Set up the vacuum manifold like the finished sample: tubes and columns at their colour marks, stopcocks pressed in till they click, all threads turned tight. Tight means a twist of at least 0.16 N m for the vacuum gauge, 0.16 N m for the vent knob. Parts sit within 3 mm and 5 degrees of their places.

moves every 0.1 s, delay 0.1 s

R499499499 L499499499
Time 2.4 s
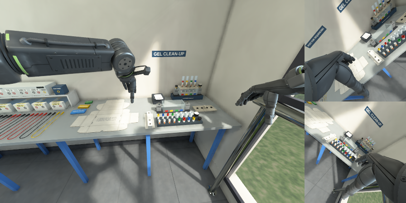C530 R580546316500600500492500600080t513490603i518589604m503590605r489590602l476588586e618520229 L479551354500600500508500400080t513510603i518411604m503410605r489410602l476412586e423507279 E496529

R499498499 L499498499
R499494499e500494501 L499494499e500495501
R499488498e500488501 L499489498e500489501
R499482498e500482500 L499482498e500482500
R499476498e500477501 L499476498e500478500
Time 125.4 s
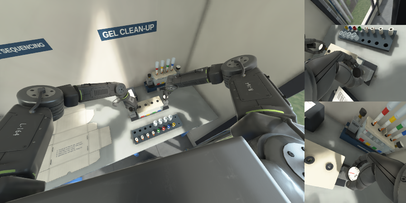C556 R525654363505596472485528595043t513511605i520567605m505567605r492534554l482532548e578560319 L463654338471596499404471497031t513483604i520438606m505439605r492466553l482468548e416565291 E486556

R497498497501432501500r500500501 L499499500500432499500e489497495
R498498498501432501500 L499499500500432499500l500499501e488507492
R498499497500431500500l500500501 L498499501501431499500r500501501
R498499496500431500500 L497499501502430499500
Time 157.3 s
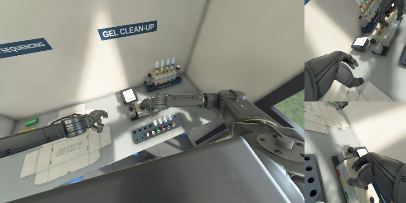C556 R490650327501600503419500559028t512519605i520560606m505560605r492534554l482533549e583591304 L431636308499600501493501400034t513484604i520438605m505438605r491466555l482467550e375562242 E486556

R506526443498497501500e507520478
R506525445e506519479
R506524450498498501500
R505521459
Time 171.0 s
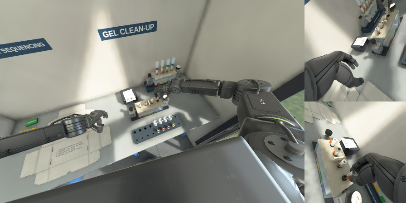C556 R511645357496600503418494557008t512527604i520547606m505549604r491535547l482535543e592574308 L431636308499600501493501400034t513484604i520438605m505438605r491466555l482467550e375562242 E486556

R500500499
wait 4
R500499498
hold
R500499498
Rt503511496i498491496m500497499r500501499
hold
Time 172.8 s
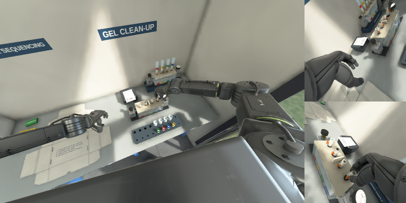C556 R511647357493600498424496565008t512527604i520547605m505549605r491536547l482535543e592576307 L431636308499600501493501400034t513484604i520438605m505438605r491466555l482467550e375562242 E486556

R501506499
R501506499
R500506499
R500504499
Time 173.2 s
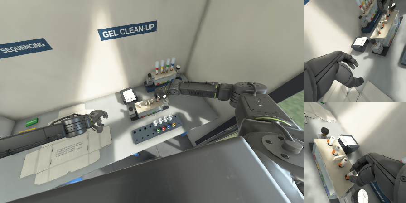C556 R511649357493600498424496565008t512527604i520547605m505549605r491536547l482535543e591578307 L431636308499600501493501400034t513484604i520438605m505438605r491466555l482467550e375562242 E486556

hold
hold
R501504499t504514496i497489496m500496499
R501506499t504519493i497487494m500493497
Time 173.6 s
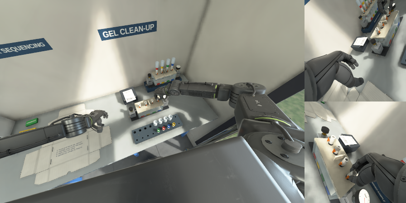C556 R511650357493600498424496565008t512527604i520547605m505549605r491536547l482535543e591578308 L431636308499600501493501400034t513484604i520438605m505438605r491466555l482467550e375562242 E486556

R501508499t504520493i497486494
R501509499
R501510499
R501511499
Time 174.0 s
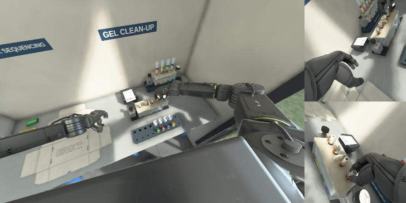C556 R511650358492600499424495565007t512527604i520546605m505548604r491536547l482535543e590578308 L431636309499600501493501400034t513484604i520438605m505438605r491466555l482467550e375562243 E486556

R501513499t503521492i497490496m499492496
R501513499
R501514498
hold
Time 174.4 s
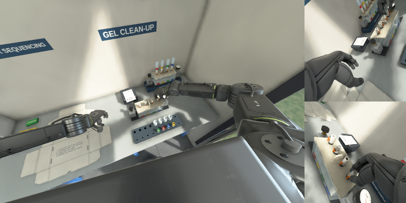C556 R510651359492600499424495565007t511528604i520546605m505548604r491536547l482535543e590579309 L431636309499600501493501400034t513484604i520438605m505438605r491466555l482467550e375562244 E486556

R501514499
hold
hold
hold
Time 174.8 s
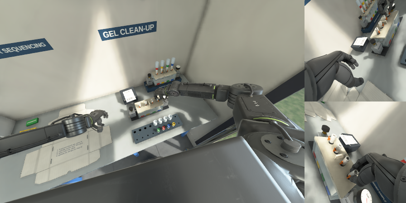C556 R510652359492600499424495565007t511527604i520546605m505548604r491536547l482535543e589579309 L431636309499600501493501400034t513484604i520438605m505438605r491466555l482467550e375562244 E486556

hold
R501506499t502511497i499495498m500496499e499499501 Lt500499500
R501502499500500500500t500499500i500499500m500499500e500498501 Lt500493499i500503500m500502500l500500499
R501501499i500501500m500501500 Lt500498500i500502500m500501500l501500500
Rt500498500i500502500m500502500 Lt500495499i500502500m500502500
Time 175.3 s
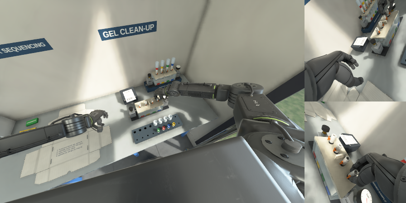C556 R510652358492600499424495565009t510525604i520547605m505548604r491536547l482535543e590578308 L431636309499600501493501400028t513480604i520439605m505439605r491466555l482467550e375562243 E486556

Rt500499500i500502500m500503500 Lt501488498i499506499m500506499r500500498l500500498
Rt500498500i500503500m500503500 Lt500499500i500501500m501500500r500501500l500501500
R500499498t501496501i500509500m500505501r500499503l500500502 Lt500504501m500500501l500500501
Rt502495500i499509499m500505501l500499503 Lm500498501l500500501
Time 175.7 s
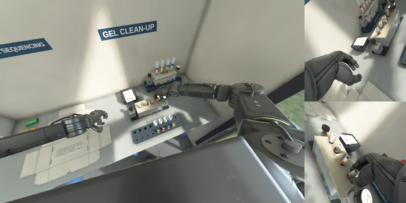C556 R511652357492600499424495565016t510523604i520551605m505552604r491536547l482535543e590578308 L431636308499600501493501400023t513477604i520442605m505440605r492466555l482468550e375562242 E486556

Rt502497500i500506500m501504501r500498506l500498505 Lr500500501
Rt501500500l500499503
Rr500500503l500500503
Ri500499500m500501500r500500502l500500502
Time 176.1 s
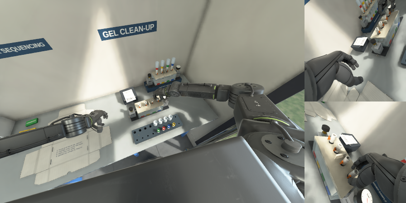C556 R510652357492600499424495565023t512521604i520557605m505556605r492534554l481533548e590578308 L431636308499600501493501400028t513481605i520441605m505440605r492467556l482467550e375562242 E486556

Rt501501500r500500502
Rl501500501
Rl501500501
Rr500500501
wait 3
L502499500
L508495505500497498500
R501499499499500500500 L516493512500493496500
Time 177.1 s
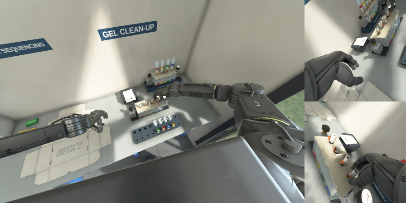C556 R510652357492600499424495565022t512521604i520557605m505557605r492534555l482533550e590578308 L431636308499600501493501400028t513481605i520441605m505440605r492467556l482467550e375562242 E486556

Rt500501500 L525496520500488492500
L531501525500484490500
L535505527501482489500
R500498499 L537507527502481488500e524522538
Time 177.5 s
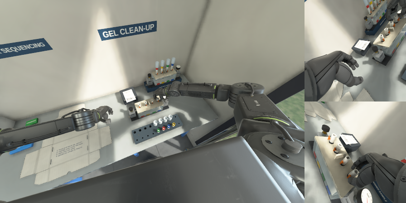C556 R511652357492600498424496565022t512522604i520557605m505557605r492534555l482533550e590578308 L440636316508600501507500400028t513481605i520441605m505440605r492467556l482467550e378565250 E486556

R499487498 L537508527503481488500
R496476497500499500500 L536507528503481488500
R490473494501494500500 L536508527504481488500
R484479491502487500500 L536507527505480489500
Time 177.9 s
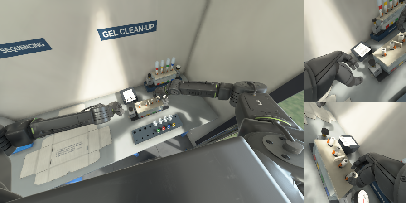C556 R510647357492600498423496564022t512522604i520557605m505557605r492534555l482533550e591577308 L453638326521597507530500405028t513481605i520441605m505440605r492467556l482467550e386573262 E486556

R478488490503481500500 L536508527506480489500e535527525
R475494489503479501500 L537508527506481489500e537525524
R475498489503479501500 L537508527507481489500e539525522
R475499488503479502500 L536508525507482490500
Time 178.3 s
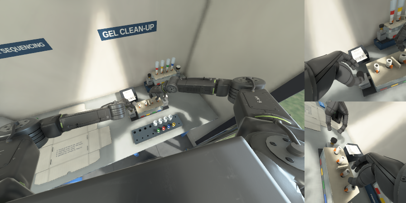C556 R502643354492600500412494546022t512522604i520557605m505557605r492534555l482533550e588574310 L466641336531593518551500414028t513481605i520441605m505440605r492467556l482467550e398582271 E486556

R475500488503479502500 L531509521506485493500
R475500488503479502500 L524508517505489495500
R476501489502481501500 L514506510
R478503490502485501500
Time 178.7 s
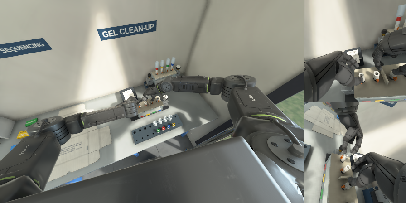C556 R493643350490600501402490520022t512522604i520557605m505557605r492534555l482533550e581575314 L477644344535589530566500425028t513481605i520441605m505440605r492467556l482467550e412591277 E486556

R485502493501490501500e486504504 L501500500
L500499499
hold
hold
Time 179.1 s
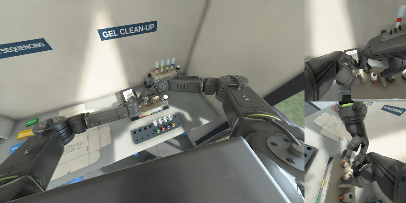C556 R489644348489599501401489511022t512522604i520557605m505557605r492534555l482533550e578576315 L478645344535588531566500425028t513481605i520441605m505440605r492467556l482467550e413591277 E486556

hold
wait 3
L498499499
hold
hold
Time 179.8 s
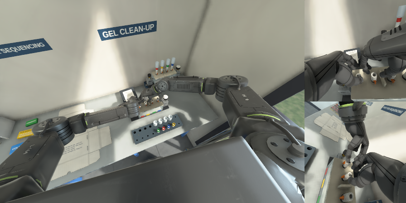C556 R489644348489599501401489511022t512522604i520557605m505557605r492534555l482533550e578576315 L477645345535588531566500425028t513481605i520441605m505440605r492467556l482467550e412591277 E486556

hold
R499500498t500502500i500497500m500498500 L500502498500499499500
R499500498501500500500t500504500i500495500m500496500 L501505497
Ri500495500 L501509497
R499500498t500504500i500495500m500496500 L500512497
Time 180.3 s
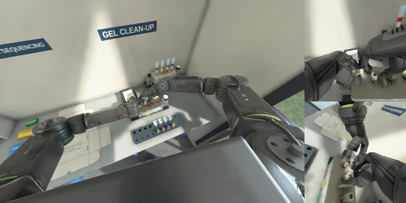C556 R489644348489599501401489511018t512524604i520554605m505555605r492534555l482533550e578576315 L477645344535588531567500425028t513481605i520441605m505440605r492467556l482467550e413592276 E486556

R499501499t500504500i500495500m500496500 L500513498
R499502499i500496500m500496500 L500512498
R500504499t500504500m500496500 L500509499
R500507499t500502500m500499500 L499507499
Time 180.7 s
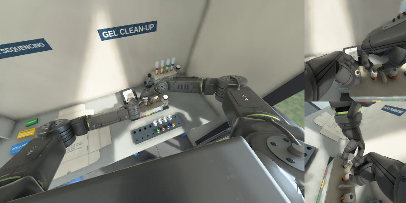C556 R489645348489599501401489511008t513528604i520548605m505550605r492534555l482533550e577576315 L477650344535588531567499425028t513481605i520441605m505440605r492467556l482467550e414594276 E486556

R500509498t501507498i499495499m500497499r500500499l500500499 Le501499502
R500510498t500501500i500499500m500500501r500499500l500500501
R500512498t501506498i499497499m500497500r500500499l500500499
R501514498t501512496i499495498m500495499r500500497l500500498
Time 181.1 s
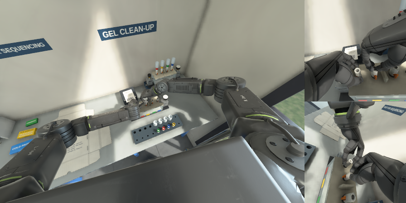C556 R489647349489599502401489511002t513532604i520546605m505547604r492534555l482533550e577578315 L477651344535588531567500425028t513481605i520441605m505440605r492467556l482467550e414594276 E486556

R501516498t502516494i498493497m500493498l501500498
R501517498l501500498
Rm499494498r500500498l501501498
R500516499499500498500i499493497r500500498
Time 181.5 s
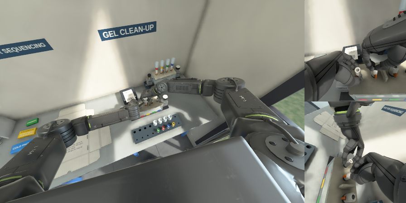C556 R488647350488599503401488511000t512534603i519545605m506546603r492534552l482533547e576578316 L477651345535588531567500425028t513481605i520441605m505440605r492467556l482467550e414594278 E486556

hold
Rr500500498l500500498
hold
hold
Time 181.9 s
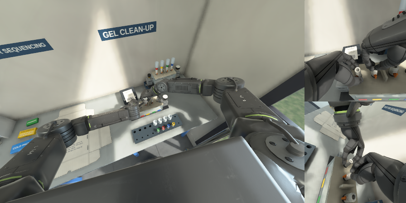C556 R488647350489599503401489511000t512534603i520545605m505546603r492534550l482534545e576578317 L477651345535588531567500425028t513481605i520441605m505440605r492467556l482467550e414594278 E486556

Rt503513495r500501498l500501498
hold
L499502503
L499502504
Rr500501499 L499502504
hold
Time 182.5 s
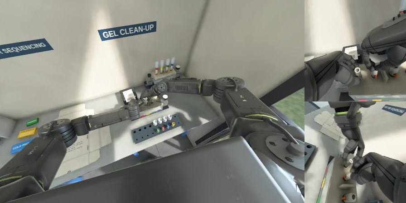C556 R488647350489599503401489511000t512534603i520545605m505546603r492535548l482535543e576578317 L477651346535588531567500425028t513481605i520441605m505440605r492467556l482467550e414594278 E486556

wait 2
Lt500494500i500505500m500505500
hold
Li500505500m500505500
Lt500495500i500505500m500505500
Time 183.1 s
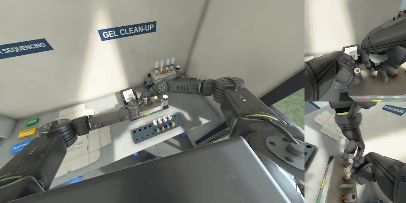C556 R488647350489599503401489511000t512534603i520545605m505546603r492535547l482535543e576578317 L477652346535588531567500425021t513477605i520444605m505443605r492467556l482467550e414594278 E486556

Lt500495500i500505500m500505500
Lt499500500i500505500m500505500
Li500505500m500505500
Lt500501499i500505500m500505500
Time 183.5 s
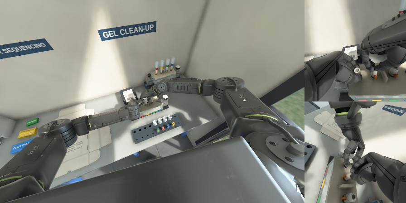C556 R488647350489599503401489511000t512534603i520545605m505546603r492535547l482535543e576578317 L477651346535588531567500425013t513475605i520450605m505449605r492467556l482467550e414594278 E486556

L499499502i500506500
L499498502t501492498i499502499m500502498
L500496502t501483495i498505497m500506496r500500498l501500498
L500495502t502475491i498509495m499510494
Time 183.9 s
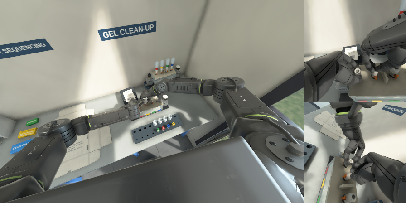C556 R488647350489599502401489511000t512534603i520545605m505546603r492535547l482535543e576578316 L477651346535588531567500425010t513475604i520453606m505452606r492467556l482467550e414594278 E486556

L499494502t503475491i498511495r500500497
L499493502m499511494l501500498
L499492502i497512495m500512493r500500498
L499491501r500500498l500500498
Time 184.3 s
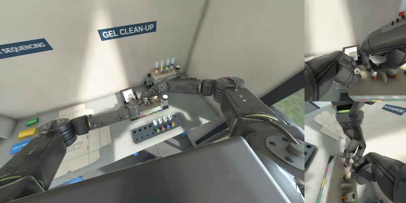C556 R488647350489599502401489511000t512535602i520546605m505543602r492535547l482535543e576578316 L477650346535588531567500425008t510473604i520453605m503451606r492467553l483467547e414594278 E486556

L498491501t506477491r500500498l500500498
L498491501
L498493501500500500500t509477491r500500498l500500498
hold
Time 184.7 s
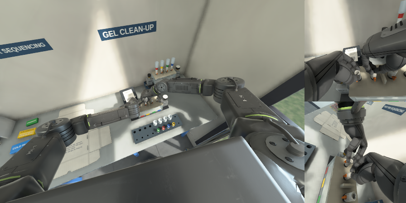C556 R488647350489599502401489512000t512535602i520546605m505543602r492535547l482535543e576578316 L477648346535588531567500425007t508472604i519453605m503452605r492467551l482467545e413593278 E486556

L499499501t510478491i499507497m501512494r500499498l500499498
hold
hold
Lt510478491r500499499l500499499
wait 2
L499500502500500500500t505489497i499504498m500507497
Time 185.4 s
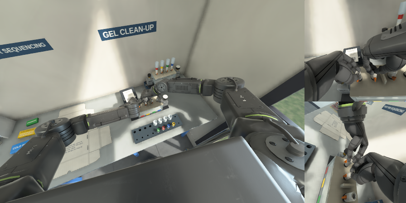C556 R488647350489599502401489512000t512535602i520546605m505543602r492535547l482535543e576578316 L477648346535588531567500425005t509472604i519457604m505451606r492465548l482465543e413593278 E486556

L499501502t499500500i500501500m500501500
Lt500501500i500499500m500499500
Lt500501500i500497500m500498500
Lt501501499i500496500m500497499
Lt501502499i500496500m500497499
L499504501t503507500i501489501m500492500r500501503l501502502
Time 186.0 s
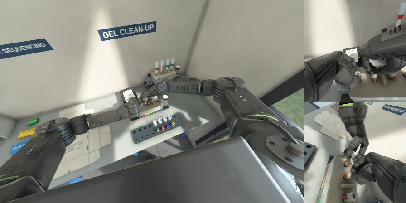C556 R488647350489599502401489512000t512535602i520546605m505543602r492535547l482535543e576578316 L477648346535588531567500425011t508475604i519454604m505449605r492465548l482465543e413593278 E486556

L499507501499499501500t504507500i501489501l500501504
L499510501498499501500t503503501m500495500
L499511501i500496501r500500505l500500505
L499510502498500501500
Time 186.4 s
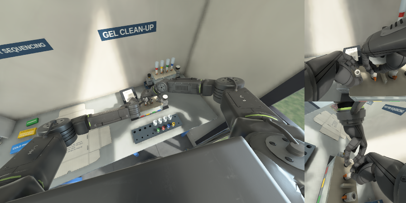C556 R488647350489599502401489512000t512535602i520546605m505543602r492535547l482535543e576578316 L477650346534589531567500426025t512480604i520443605m505442605r492466551l482467547e414594278 E486556

L500509502499500501500
L500507502
L499505501499499501500r500500501l500500501e503499503
hold
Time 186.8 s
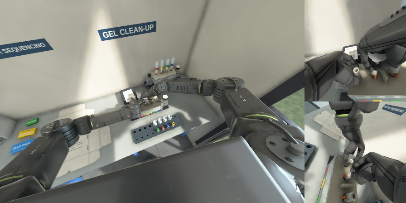C556 R488647350489599502401489512000t512535602i520546605m505543602r492535547l482535543e576578316 L477652346533590530567500426025t512480605i520442606m505441605r492466555l482467550e416595278 E486556

hold
L499501501500500500500
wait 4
Lt501494500i500506500m500505500
L498502501
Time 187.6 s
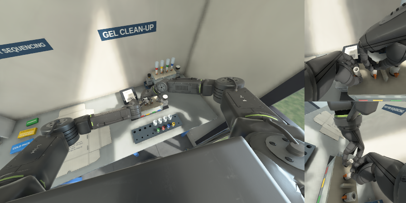C556 R488647350489599502401489512000t512535602i520546605m505543602r492535547l482535543e576578316 L477653346532590530568500426025t512480605i520443606m505441605r492466555l482467550e416594279 E486556

Li500506500m500505500
Lt500495500i500507500m500505500
Lt499500500i500506500m500505500
Li500507500m500505500
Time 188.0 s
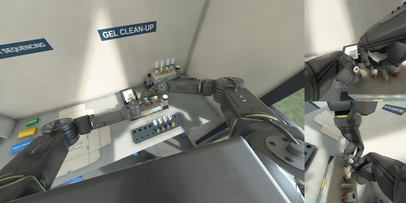C556 R488647350489599502401489512000t512535602i520546605m505543602r492535547l482535543e576578316 L477653346532590530568500426012t513474605i520450606m505448605r492466555l482467550e416594279 E486556

L499501502t500500499i499502499m500505500
Lt501490497i498506497m500503498
Lt503473489i497514494m499510494r500500498l500500498
Lt505461479i495521490m499517490l501500498
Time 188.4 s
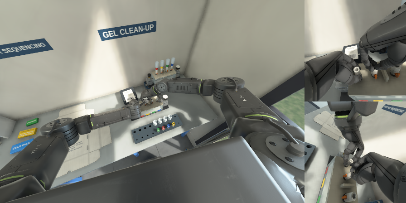C556 R488647350489599502401489512000t512535602i520546605m505543602r492535547l482535543e576578316 L477653346532590530568500426009t513474604i520453606m505451605r492466555l482467550e416594279 E486556

Lt504468484i496517492m499514492r500500497
Lt505467483m500516491l501500498
Lt507464479i495517491m500518489r500500498
Lt508461476i496521489m501520488r500500498l500500498
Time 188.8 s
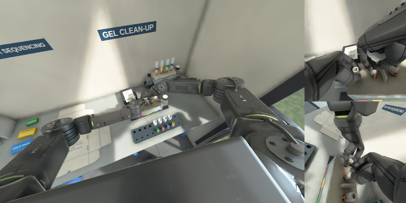C556 R488647350489599502401489512000t512535602i520546605m505543602r492535547l482535543e575578316 L477653346532590530568500426006t511472604i518455605m503451605r492466552l483467547e416594279 E486556

Lt509460474i496522488m501521487r500500498l500500498
Lr500500498
L497499501r500500498l500500498
L497497501
L497496501
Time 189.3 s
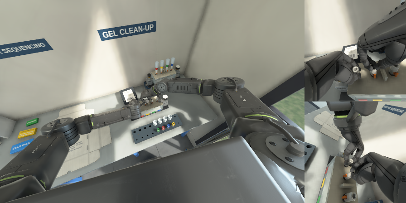C556 R488647350489599502401489511000t512535602i520546605m505543602r492535547l482535543e575578316 L477653346532590529567500426005t512471604i520456605m504450605r492466549l482467544e416594279 E486556

L497494501500500499500i494520489m499522486r499499499l500499499
L497493501
L497491501
L497490501
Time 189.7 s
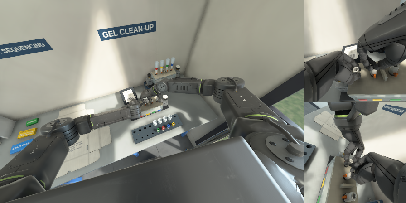C556 R488647350489599502401489511000t512535602i520546605m505543602r492535547l482535543e576578316 L477652345532590529567500426005t511471604i521456605m505450605r491466548l482466544e416594278 E486556

L497489501t508460474i493520488m499521487r500499499l500499499
hold
hold
hold
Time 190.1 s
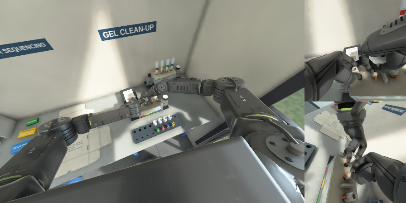C556 R488647350489599502401489512000t512535602i520546605m505543602r492535547l482535543e576578316 L477650346532590530568500426004t511470603i521457605m504450605r492465547l482465543e415593279 E486556

hold
Li494518490m500522486r500499499
hold
Lt507463476m500524485
